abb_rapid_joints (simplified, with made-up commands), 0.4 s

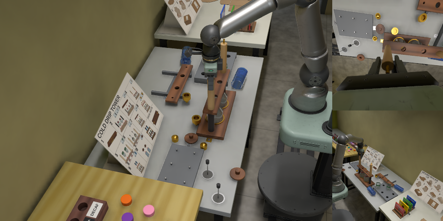R joints -7 10 24 103 -4 68 20, 435 209 292, 0 0 -100, 20 -98 0, 40. Torso joints 418. Camera 178 1348 1217, 28 -69 -67, -95 -30 -8
MoveAbsJ [-6.9,10.1,23.6,103.0,-4.2,67.6,19.9], v10, fine, tool0;
g_MoveTo 39.5;
Set_torso [418.1];

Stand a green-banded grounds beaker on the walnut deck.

MoveAbsJ [-2.6,10.6,28.5,102.8,-5.2,67.9,-28.1], v50, fine, tool0;
